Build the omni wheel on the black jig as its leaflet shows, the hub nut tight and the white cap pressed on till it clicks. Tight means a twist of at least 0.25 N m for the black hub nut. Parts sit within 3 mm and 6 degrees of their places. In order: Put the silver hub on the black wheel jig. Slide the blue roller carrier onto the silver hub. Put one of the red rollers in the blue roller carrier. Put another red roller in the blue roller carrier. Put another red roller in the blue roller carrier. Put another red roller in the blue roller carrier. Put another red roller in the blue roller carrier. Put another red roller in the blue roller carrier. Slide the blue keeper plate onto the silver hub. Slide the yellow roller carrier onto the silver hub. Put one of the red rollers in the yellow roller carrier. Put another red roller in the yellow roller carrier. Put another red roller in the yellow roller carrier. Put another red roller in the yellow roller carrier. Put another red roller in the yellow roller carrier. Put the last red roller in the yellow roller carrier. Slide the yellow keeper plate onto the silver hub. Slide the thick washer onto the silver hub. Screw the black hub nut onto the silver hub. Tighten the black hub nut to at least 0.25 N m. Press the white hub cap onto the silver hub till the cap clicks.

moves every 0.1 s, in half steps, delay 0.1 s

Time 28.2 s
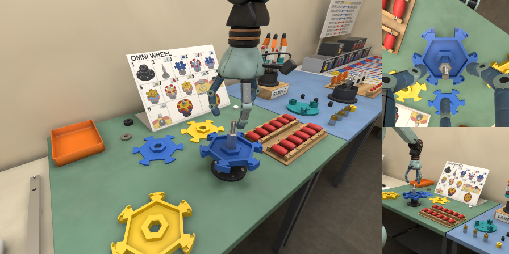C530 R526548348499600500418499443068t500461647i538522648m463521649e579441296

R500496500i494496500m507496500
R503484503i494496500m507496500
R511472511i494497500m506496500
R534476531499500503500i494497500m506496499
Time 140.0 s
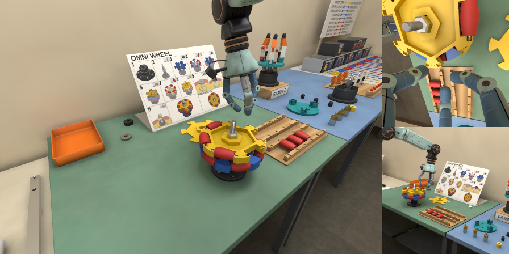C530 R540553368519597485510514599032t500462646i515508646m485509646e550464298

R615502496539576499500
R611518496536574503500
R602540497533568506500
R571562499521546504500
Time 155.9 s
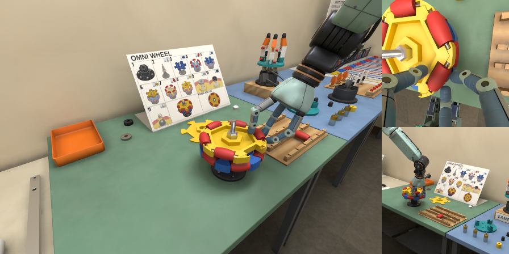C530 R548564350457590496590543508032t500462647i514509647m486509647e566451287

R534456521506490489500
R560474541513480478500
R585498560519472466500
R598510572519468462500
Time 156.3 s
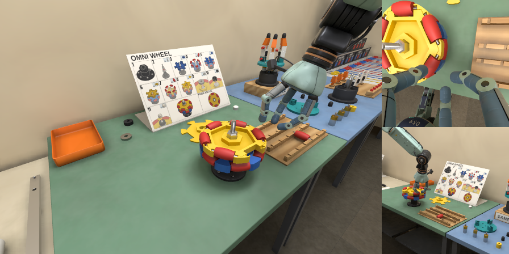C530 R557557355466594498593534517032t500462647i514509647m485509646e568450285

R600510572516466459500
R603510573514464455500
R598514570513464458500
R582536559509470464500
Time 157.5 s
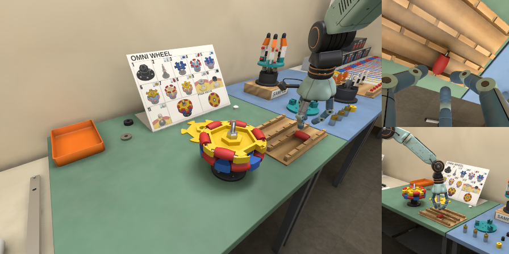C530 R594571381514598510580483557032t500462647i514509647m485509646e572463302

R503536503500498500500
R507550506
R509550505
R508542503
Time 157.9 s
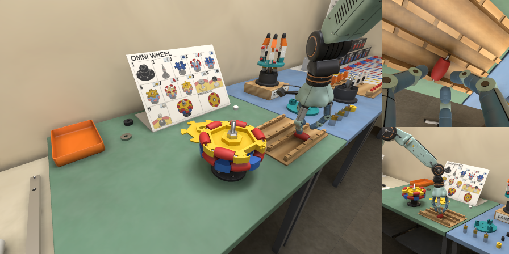C530 R595578382514598510580483558032t500462647i514509647m485509646e573467305

R505530502
R501516502
hold
R500500500
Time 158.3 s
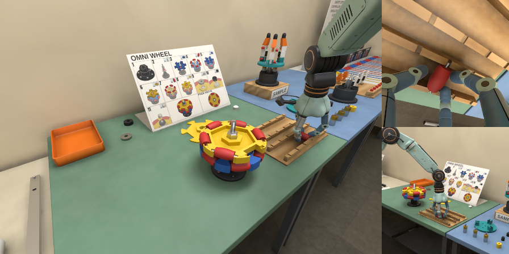C530 R596585382514598510580483558032t500462647i514509647m485509646e574470308

hold
Rt500504500i498499500m502499500
Rt500502501
Rt500502501
Rt500503501i498498500m502499500
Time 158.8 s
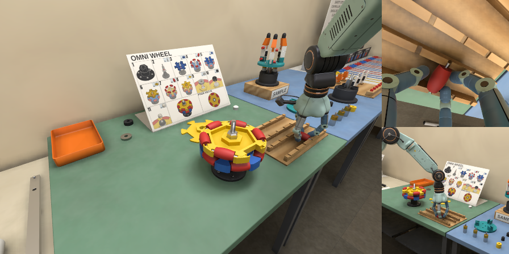C530 R596585382514598510580483558029t500464648i513508647m486508646e574470308

Rt500504500
Rt500504499i498498499m502499500
Rt500505499i497498499m502499500
Rt500504500i497498499
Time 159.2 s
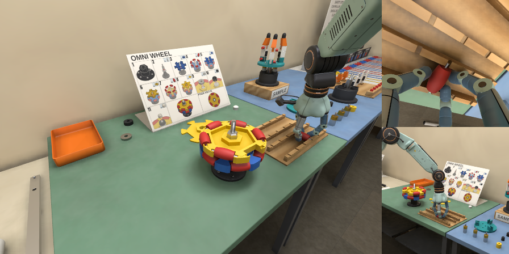C530 R596585382514598510580483558025t500468648i512507647m488507646e574470308

Ri497498499
Ri497497498m501498500
hold
Ri497496498
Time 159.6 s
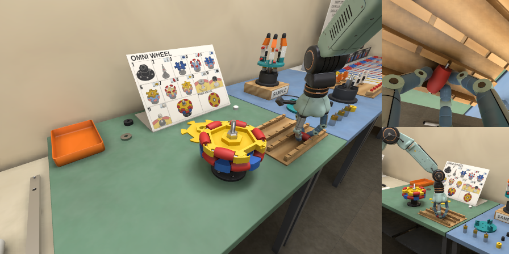C530 R596585382514598510580483558022t500469648i511507647m488507647e574470308

Rm501498500
R500498500
R500482500
R499462498
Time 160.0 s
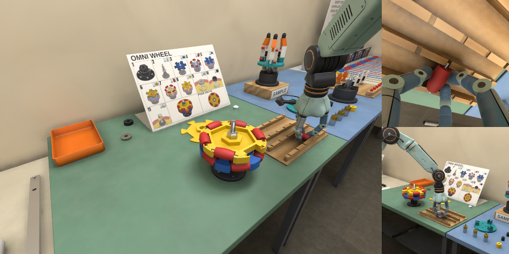C530 R596584382514598510580483558022t500469649i510506647m488507647e574470308

R494438491501506502500
R487426477504514505500
R465438445510536513500
R443458413513556523500
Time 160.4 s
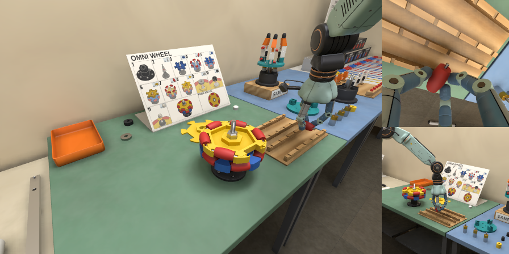C530 R593571379512599512585483551022t500469649i510506647m488506648e573463302

R433468398515566526500
R430470397514570529500
R422470404511570532500
R414470410507570534500
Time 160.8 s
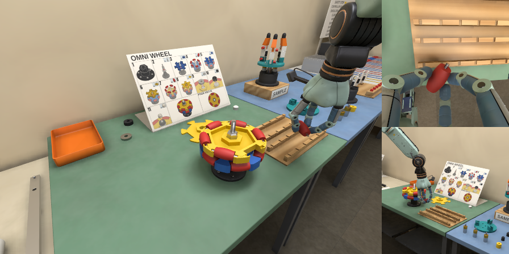C530 R578564358500598521600500503022t500469649i510506647m488506648e568448282

R407470419505570535500
R401470426504570537500
R395470433503568540500
R395474439501564539500
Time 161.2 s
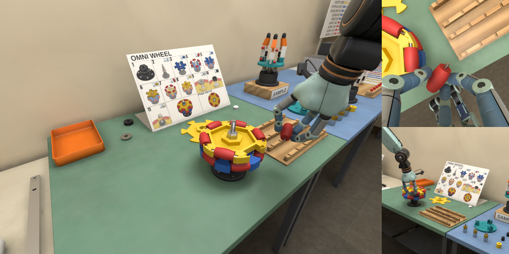C530 R557557341487595529585526454022t500469649i510506647m488506648e563440261

R408488449497554536500
R426504461497542529500
R455522479497526519500
R484532492
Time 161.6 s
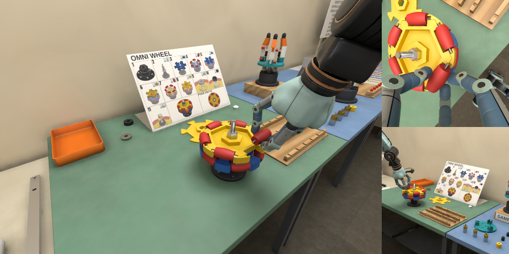C530 R539556331478591535555542428022t500469649i510506647m488506648e563437248

R497524499
hold
hold
hold
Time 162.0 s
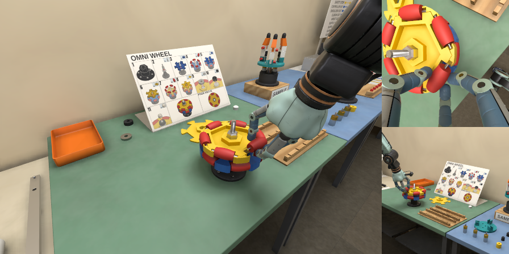C530 R539560330477591535553542426022t500469649i510506647m488506648e562438252

R499502503497496503500
R498504505495492509500
R499508503
R500510500
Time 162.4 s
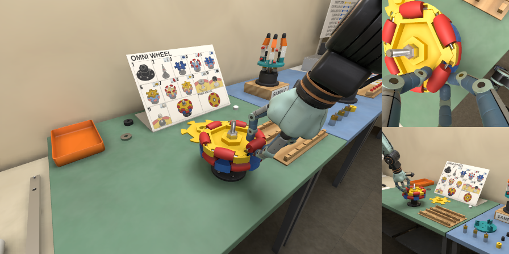C530 R538560331472591532554542427022t500469649i510506647m488506648e562438254

R500512500
R500514500
R500512500
R500508500
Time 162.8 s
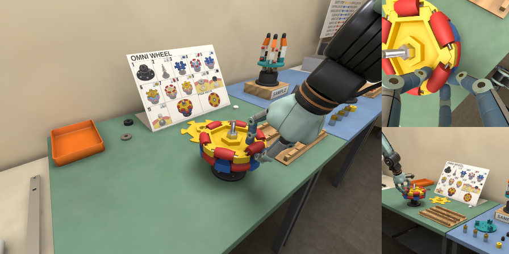C530 R538563331472591532554542427022t500469649i510506647m488506648e562439256

hold
hold
hold
R500496500
R500492500
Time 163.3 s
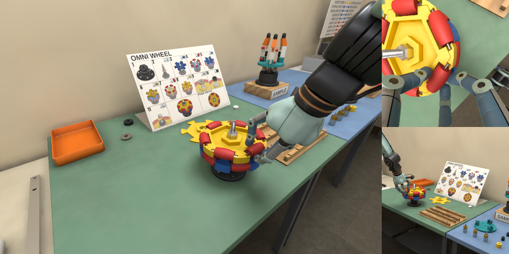C530 R538564331472591532554542427022t500469649i510506647m488506648e561439257

R500492500
R501494497
R501500497
R500506500
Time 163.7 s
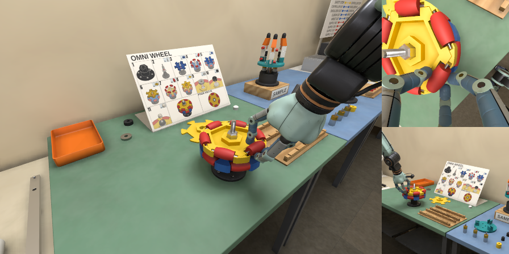C530 R538562331472591532554542427022t500469649i510506647m488506648e562439256

R500510500
R500508500
hold
hold
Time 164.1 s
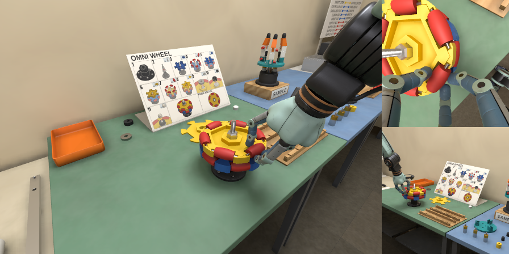C530 R538564331472591532554542427022t500469649i510506647m488506648e561439257

hold
Rt500498499i502501500m498501500
hold
Rt500498499
Rt500497500i502501500
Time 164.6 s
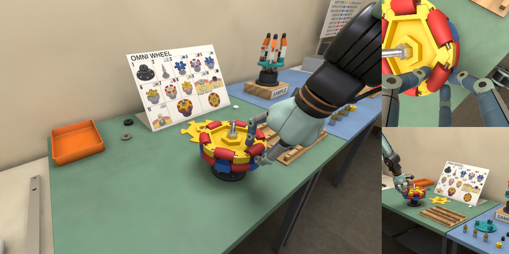C530 R538564331472591532554542427025t500467648i511507647m487507648e561439257

Rt500495500
Rt500495500i502501500
Ri502501500m499501500
Rt500499499i502501500
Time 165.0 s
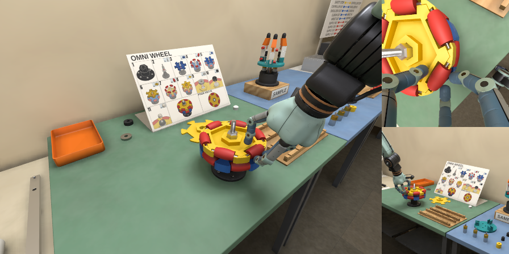C530 R538564331472591532554542427031t500461648i514508647m486507648e561439257

Rm498501500
Rt500501499
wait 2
R504492494t500499500i519511500m482511499
R509480490
R509456490m485509499
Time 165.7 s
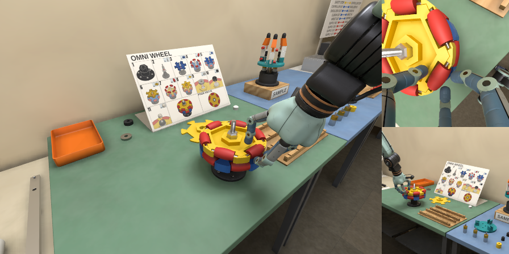C530 R539564330472591532554542427038t500462647i518511647m481510648e562439256

R506440498500496500500
R505440522503476490500
R502452549507454480500
R503472572511436474500
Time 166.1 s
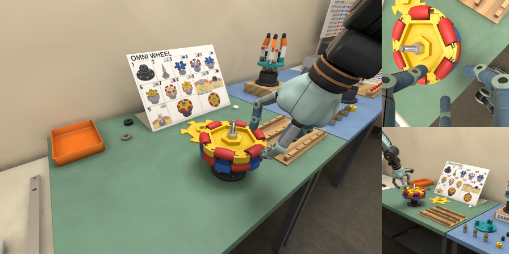C530 R540552330472591531560542432061t500461647i533519647m467519647e563437247

R505490580511426469500
R505500582511422469500
R504500585512418471500
R501500582510418472500
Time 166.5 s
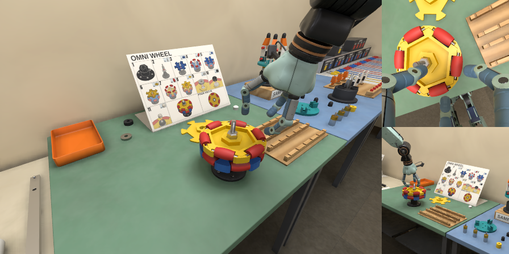C530 R541549347478594525593528477062t500461647i534520647m466519647e562440260

R495500578509420475500
R486500577507418475500
R481500575505416476500
R473500571504416479500
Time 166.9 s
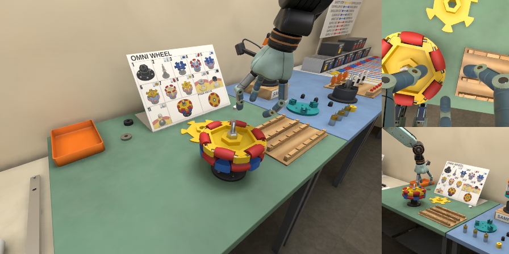C530 R541549364483597519592509537062t500461647i534520647m466519647e560446277

R467500567505416481500
R457502565503414481500
R449502562501414482500
R444500559500416485500
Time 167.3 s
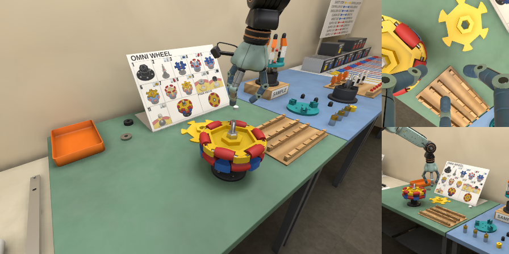C530 R534549379489599512551495586062t500461647i534520647m466519647e555457291

R439500557498414486500
R438502553497416488500
R436508554496416491500
R442530549497426493500
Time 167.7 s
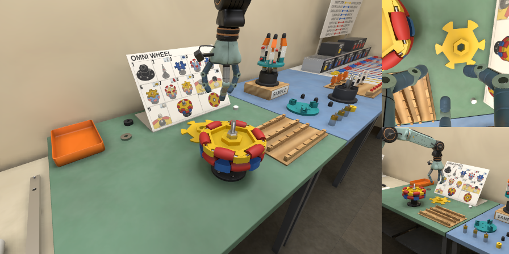C530 R521549391496600505489495599062t500461647i534520647m466519647e548473305

R450554542495436493500
R466572529496456495500
R483586516499476498500
R494576507
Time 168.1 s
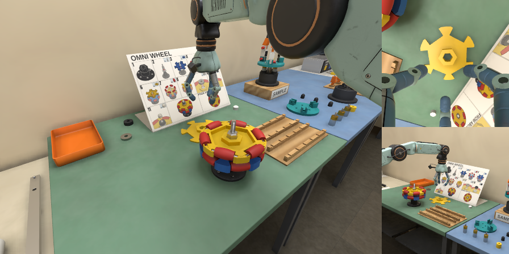C530 R511559399500600500445500583062t500461647i534520647m466519647e542500318

R498552501501498502500
R498528501
R501510502
hold
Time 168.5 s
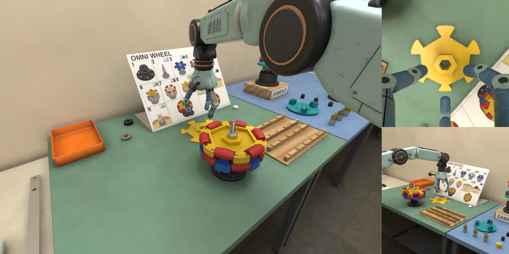C530 R510571400500600500441500581062t500461647i534520647m466519647e541504319

hold
hold
hold
R500512500
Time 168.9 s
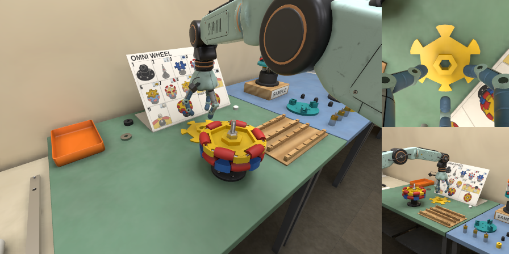C530 R510571400500600500441500581062t500461647i534520647m466519647e541504319

R500528500
R500546500
R499554498499502498500
R500550500
